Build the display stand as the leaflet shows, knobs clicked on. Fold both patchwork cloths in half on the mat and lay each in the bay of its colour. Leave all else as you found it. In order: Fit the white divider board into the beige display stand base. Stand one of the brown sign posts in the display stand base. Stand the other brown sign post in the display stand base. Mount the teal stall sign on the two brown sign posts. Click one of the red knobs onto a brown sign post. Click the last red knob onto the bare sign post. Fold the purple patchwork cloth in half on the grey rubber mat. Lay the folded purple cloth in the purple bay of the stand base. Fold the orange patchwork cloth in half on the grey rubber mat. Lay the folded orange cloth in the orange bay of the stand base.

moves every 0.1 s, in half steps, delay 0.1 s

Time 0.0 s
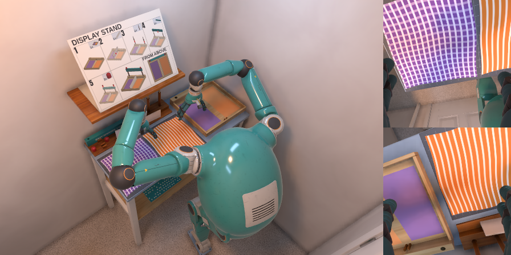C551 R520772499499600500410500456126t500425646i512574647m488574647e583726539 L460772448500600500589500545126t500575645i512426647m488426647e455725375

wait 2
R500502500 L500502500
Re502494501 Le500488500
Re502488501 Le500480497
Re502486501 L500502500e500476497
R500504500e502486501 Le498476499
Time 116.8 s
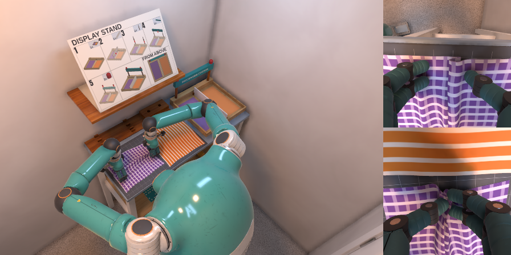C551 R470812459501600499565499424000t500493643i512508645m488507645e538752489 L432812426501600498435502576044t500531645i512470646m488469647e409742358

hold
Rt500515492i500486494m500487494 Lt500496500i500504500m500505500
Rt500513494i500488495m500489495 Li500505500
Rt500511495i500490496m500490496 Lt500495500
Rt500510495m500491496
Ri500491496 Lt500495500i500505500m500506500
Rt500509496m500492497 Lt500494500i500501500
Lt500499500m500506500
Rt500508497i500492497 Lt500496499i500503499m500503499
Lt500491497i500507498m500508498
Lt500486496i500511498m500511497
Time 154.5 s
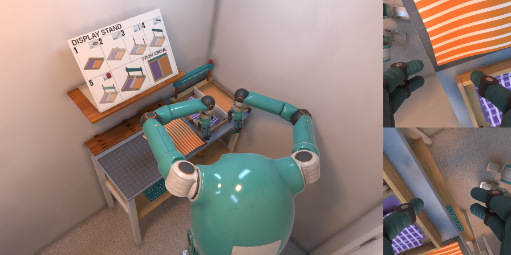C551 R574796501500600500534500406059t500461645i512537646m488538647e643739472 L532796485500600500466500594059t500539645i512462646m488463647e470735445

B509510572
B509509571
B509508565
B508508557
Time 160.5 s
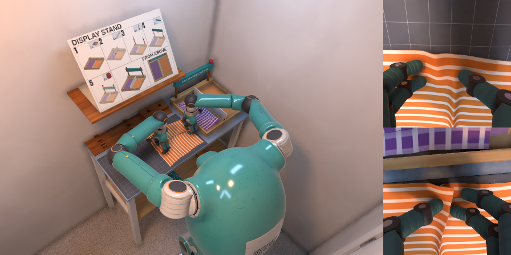C551 R518813503502600498565498424013t500487642i512524645m488510643e591748496 L480812471501600500435501576041t500522646i512462646m488465647e444743408

Rt500503499i500487498m500497500
Rt500503499m500497500 Lt500494500
R500506504t500504499i500490498m500497499 Lt500493499
Ri500490498 Lt500493499i500501500
Rm500497499 Lt500493499
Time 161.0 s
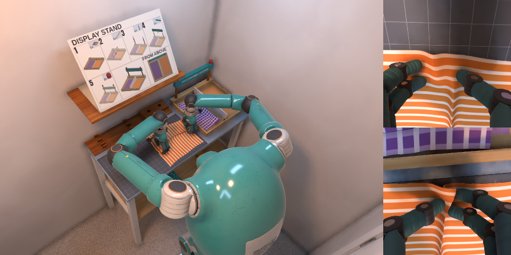C551 R518813503501600499565498424007t500489642i512519645m488507644e591748496 L480812471500600500435500576040t500520646i512461647m488465647e444743408

Rm500497500 Lt500493499i500501500
Rt500504499 Lt500493499
Ri500489498
Rm500497499 Lt500493499
Rt500504499m500496499 Lt500494499
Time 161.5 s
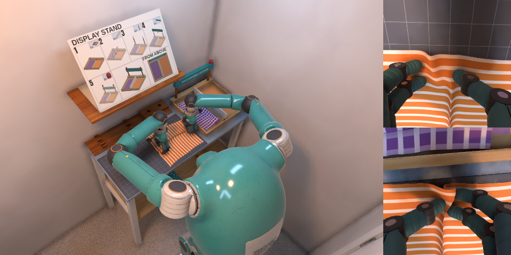C551 R518813503501600499565498424006t500490642i512519645m488507644e591748496 L480812471500600500435500576034t500515646i512461646m488465647e444743408

Ri500488497 Lt500494499
Rt500505498 Lt500493499
Rm500496498
Lt500494500
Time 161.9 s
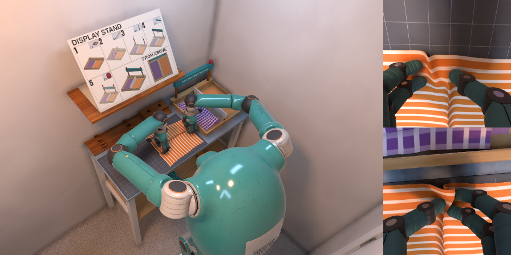C551 R518813503501600499565498424005t500490642i512518646m488506644e591748496 L480812471500600500435500576030t500510646i512461646m488466647e444743408

Lt500494499
Lt500493499
Lt500493499
Lt500493499
Lt500494497i500503500m500503499
Lt500489495i500508500m500508499
Lt500486492i500511498m500511498
Lt500488494i500510499m500510498
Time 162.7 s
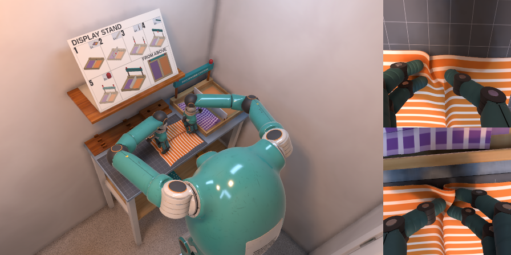C551 R518813503501600498565498424005t500490642i512518646m488506644e591748496 L480812471501600500435500576020t500503645i512464646m488469646e444743408

Li500509499
Lt500496499m500505499
Li500509500m500503500
R501508503 Lt500498500m500504500
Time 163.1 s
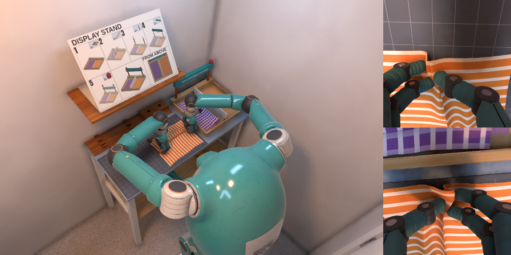C551 R518813503501600499565498424004t500490642i512517646m488506644e591748496 L481813471501600499435502576003t500492639i512467645m488477644e444743408

Rt500505499m500495499 Lt500498500i500510500
Ri500495499 Lm500505499
hold
Rt500506498i500494499m500494498 Lt500497498i500510499
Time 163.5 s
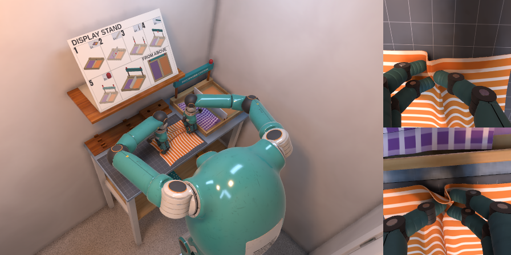C551 R518813503501600499565499424001t500491643i512511644m488506645e592748496 L481812471501600498435502576003t500492641i512467646m488478645e444743408

Rt500508497i500493498m500493497 Lt500496497i500512498m500506498
R502494501t500515493i500487495m500488495 L498496503t500490493i500517497m500511497
R502480501500500500500t500517491i500486494m500486493 L498482503503500502500t500488492i500518496m500513496
R499470502502500501500 L499470502i500514497m500514496
R500470500t500516492i500487495m500486494 L498470499i500513497
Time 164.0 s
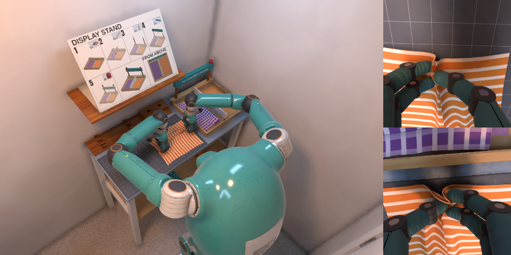C551 R518811504501600499565499424000t500492643i512508644m488505645e592747497 L481811471501600499435501576000t500492641i512474645m488477645e443742408

R501480498 L498482499502500501500
L500494500
Rt500517491i500487494
Rm500485493
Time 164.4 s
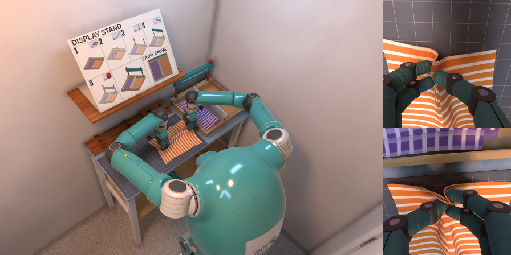C551 R518806503500600500565500424000t500492643i512508645m488505645e592744497 L481806471500600501435499576000t500492641i512474646m488477646e443740407

Ri500486494 Li500513496m500515495
hold
R502504501
hold
R503504499
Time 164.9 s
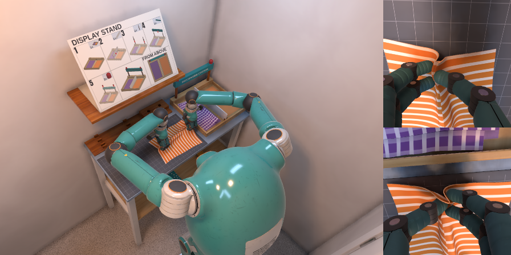C551 R518807503500600500565500424000t500492643i512507645m488504645e592745497 L481806471500600501435499576000t500492641i512475646m488477646e443740407

L499502497
R500502500
hold
L500502500
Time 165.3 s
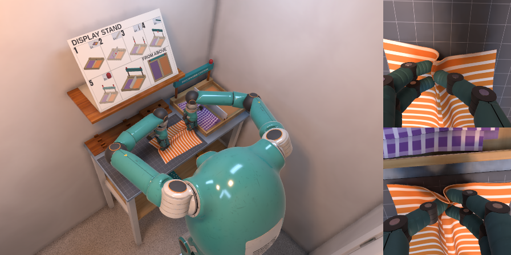C551 R518807503500600500565500424000t500492643i512507645m488504645e593745497 L481806471500600501435499576000t500493641i512475646m488478646e442740407

hold
hold
R516482482 L515482481
R534462462 L532462461
R544450450502500501500 L544448450
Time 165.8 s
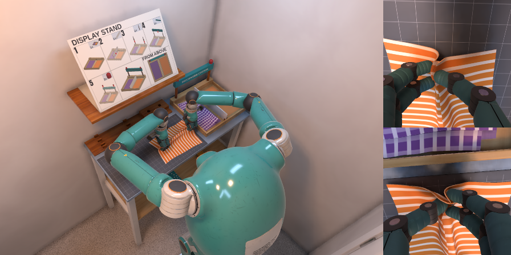C551 R520804501500600500565500424000t500492643i512507645m488504645e597743498 L483804468500600501435499576000t500492641i512475646m488477646e441738406

R548446443 L548446443
R549442441 L549444441
R548444443 L547444445
R541452450 L543452452
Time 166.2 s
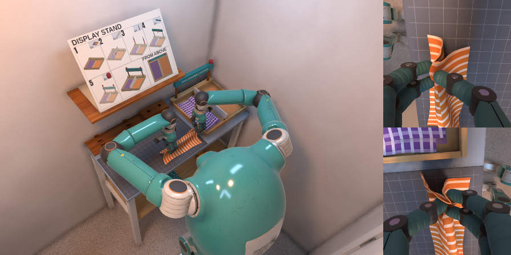C551 R529794490499600501565501424000t500492643i512507645m488504645e604739499 L492793457499600501435499576000t500492641i512475646m488477646e439734405

R534462462 L532462461
R518480479 L517480478
R506494494
hold
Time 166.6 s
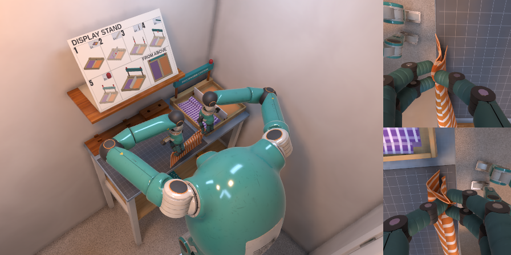C551 R537786482499600501565501424000t500492643i512507645m488504645e609735500 L499785449499600501435499576000t500493641i512475645m488478646e439730405

hold
hold
R500500500
L500500500
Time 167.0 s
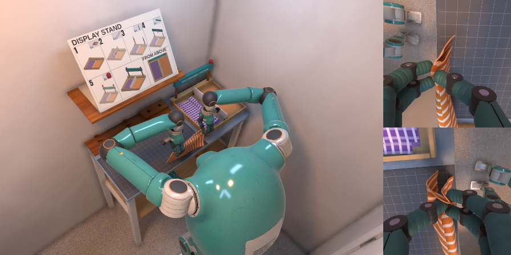C551 R537786482500600500565500424000t500492643i512507645m488504645e609735500 L499785449500600501435499576000t500492641i512475646m488477646e439730405

hold
hold
hold
hold
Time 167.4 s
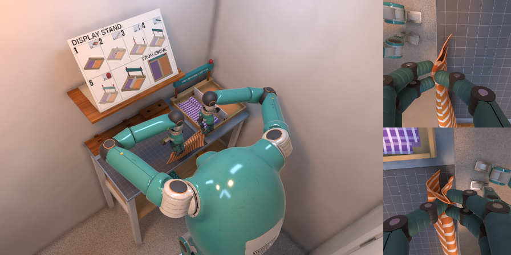C551 R537786482500600500565500424000t500492643i512507645m488504645e609735500 L499785449500600501435499576000t500493642i512475645m488478646e439730405

hold
R484516518 L484516518
R469532537 L469534537
R461544546502500501500 L458546547502500501500
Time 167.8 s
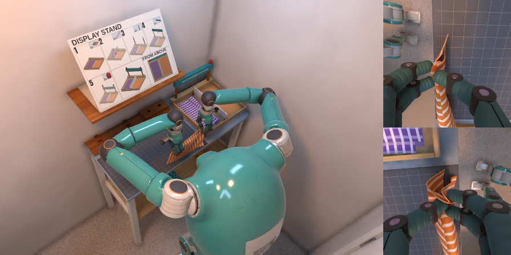C551 R534788484500600500565500424000t500492643i512507645m488504645e608736499 L497787452500600501435499576000t500492641i512475646m488477646e439731405

R459548550503500502500 L457548548503500502500
R460552548504500505500 L460550548505500503500
R461552546504500505500 L461552546504500505500
R464548546505500503500 L460548543504500505500
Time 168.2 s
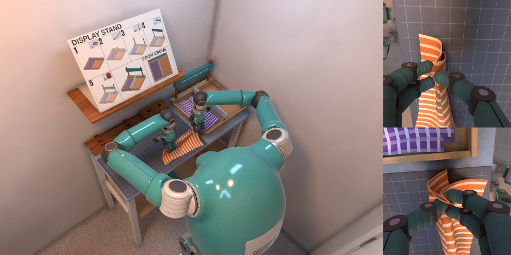C551 R524800496498600502565503424000t500492643i512507645m488504645e600743498 L487799464498600503435496576000t500492641i512475646m488478646e440737406

R465544544505500503500 L463544543505500503500
R468538539 L465538539
R470530535 L467530536
R471524534 L471526534
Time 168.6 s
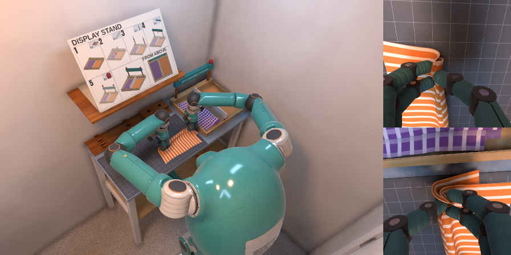C551 R517808504497600504565505424000t500492643i512507645m488504645e595746497 L480807472496600504435494576000t500492641i512475646m488477646e442740407

R475522532 L474524529
R485514519 L484514518
hold
hold
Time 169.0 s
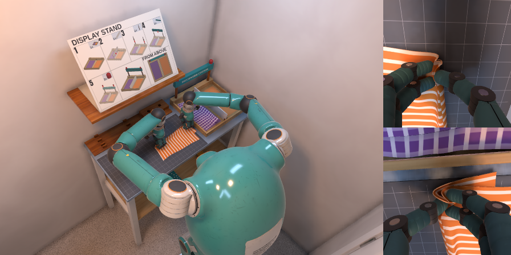C551 R513811509496600504565505424000t500492643i512507645m488504645e589747496 L476811477497600504435494576000t500493642i512475645m488478646e444742409

hold
Rt500518490
Lt500488491
hold
L500498500
hold
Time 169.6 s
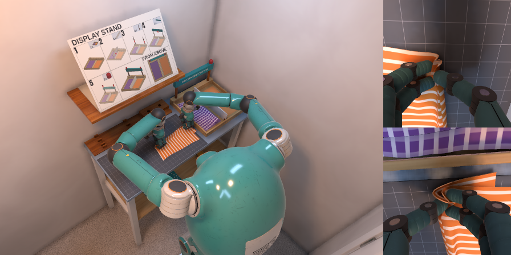C551 R513811509496600504565506424000t500492643i512507645m488504645e589747496 L476811477496600505435494576000t500492641i512475646m488477646e444742409

hold
hold
R498498503t500515492i500489495m500488494 L496498502t500492494i500511497m500513496
R497496505t500503497i500499498m500500498 L495496504t500505499i500508498m500508498
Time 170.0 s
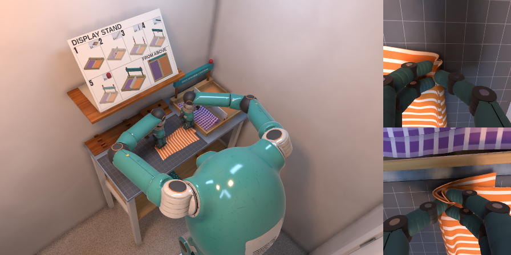C551 R513811509496600504565506424000t500492643i512507645m488504645e589747496 L476810477496600505435494576000t500492641i512475646m488478646e444742409

R495496504t500489502i500511501m500514501 L494496506t500524504i500504500m500502500
R495496504t500484502i500515501m500518501 L497496505t500528505i500501501m500498501
R495496504t500483503i500515502m500518502 L497494505t500527504
R497494505t500491501i500509501m500509501 L497492505t500514501m500497501
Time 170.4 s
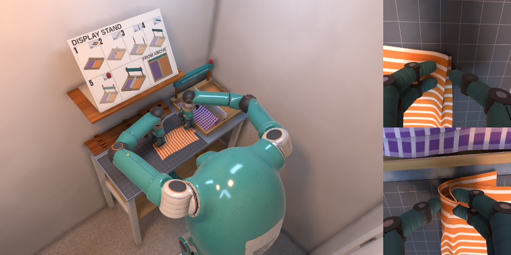C551 R512810511496600505565506424019t500481645i512518646m488517646e588747496 L474809478496600505435494576020t500515645i512478646m488479646e444741409

R497486505i500503500 L497486505t500505500
R495478504 L497478505
R496468502t500501500 L498470503
R499466502e498476506 L499466502
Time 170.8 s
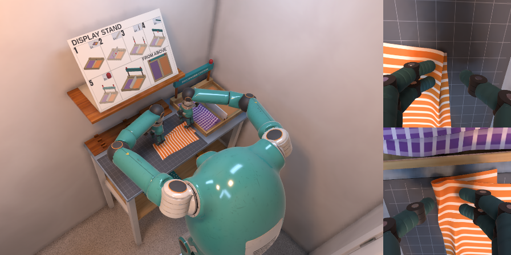C551 R511806512496600504565506424030t500475645i512523646m488523647e587744497 L474805479496600505435494576030t500524646i512477646m488477647e444739409

R499476502 L499476502
hold
hold
L500500500
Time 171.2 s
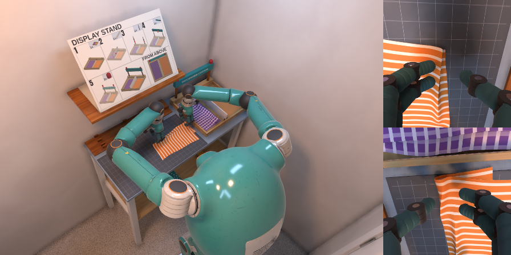C551 R511803512496600504565506424029t500476645i512523646m488523647e587742497 L474802479496600505435494576030t500524646i512477646m488477647e444737410

hold
hold
R500498500
hold
hold
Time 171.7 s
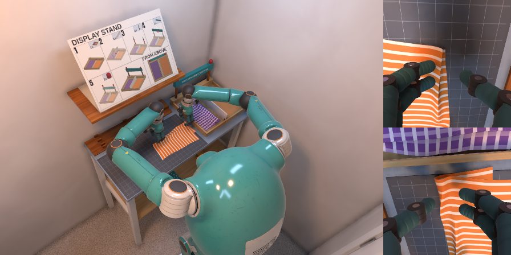C551 R511802512496600504565506424029t500476645i512523646m488523647e587742497 L473802479496600505435494576030t500524646i512477646m488477647e444737410

hold
R498508499495500497500t500491500i500509500m500509500 L503510499495500497500t500501500i500499500m500499500
R495518497493500493500t500484500i500516500m500516500 L507518500491500492500
R493526496493500493500 L507526500491500492500
R495528497493500493500t500491500i500509500 L504528500492500495500
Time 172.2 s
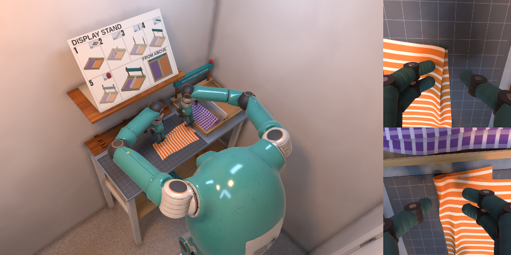C551 R511804511499600502565502424044t500469645i512530646m488530647e585742496 L474804479499600501435499576031t500525646i512477646m488477647e445738411

R498530499 L503530499495502497500
R500530500 L500530500
R500528500 L500528500500500500500
R500524500 L500524500
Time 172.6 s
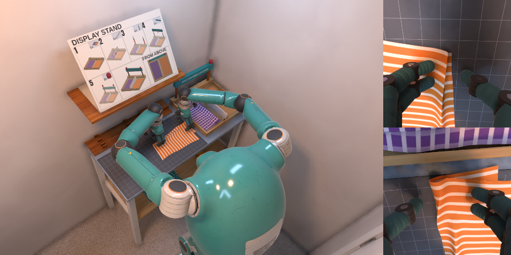C551 R510811511502600498565497424061t500460645i512538646m488538647e582745495 L475810479502600497436504577032t500525646i512476646m488476647e447742412

R501514498 L500514500
R501510498
Rm500501500
Ri500501501
Rt500504500i500496500m500496500 Lt500497500i500503500m500504500
Rt500505500i500495500m500495500 Lt500496500i500504500m500505500
hold
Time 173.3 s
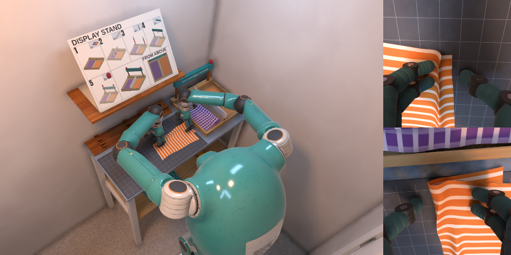C551 R510813511501600499565498424061t500460645i512538646m488538646e581746494 L475812479502600498436503576031t500525645i512476646m488476646e448743412

Rm500495500 Lt500495500m500505500
Ri500495500 Li500504500m500505500
Rt500505500m500495500 Lt500495500m500505500
Rt500503500i500499500m500498500 Lt500494500i500504501m500505500
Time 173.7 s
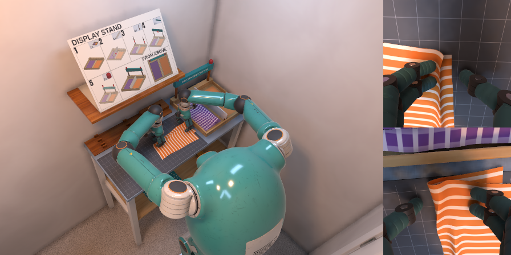C551 R510813511501600499565498424059t500460645i512536646m488536646e581747494 L475812479502600498435503576028t500524646i512479646m488479647e448743412

Rt500510499i500494500m500493500 Li500504501m500506500
Rt500517497i500489498m500488498 Lt500494500i500505500m500506500
Rt500522495i500484497m500484497 Lt500493499i500501499m500506499
Rt500519495i500484497m500483497 Lt500493499m500506499
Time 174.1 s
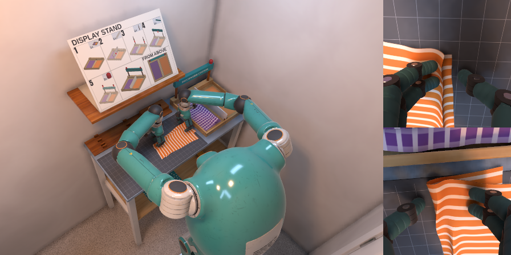C551 R510813511502600498565498424043t500471644i512531645m488531646e581747494 L475812479502600498435503576023t500522647i512481647m488484647e448743412

Rt500514497i500485498m500485498 Lt500492499m500506500
Rt500510498i500487498m500487498 Lm500505500
Rt500509499i500489499m500489499 Lt500493499i500499500m500501499
Rt500508499i500491499m500491499 Lt500493500
